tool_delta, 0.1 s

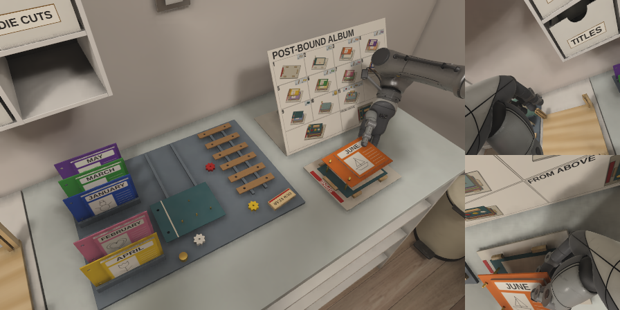R 366 632 616, -44 9 -89, -1 99 11, 0, tips 17 42 134, 25 58 136, 6 58 135, -12 56 132. L -395 307 127, 0 100 0, 81 0 -59, 104, tips 9 10 133, 25 -112 135, 7 -113 135, -11 -113 131. Base. Camera 1473, 0 74 67, 100 0 0

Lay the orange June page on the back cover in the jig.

R500504501496500503500t498540478i495473486m500489494r500496499 L500500500500500500500 B500500500
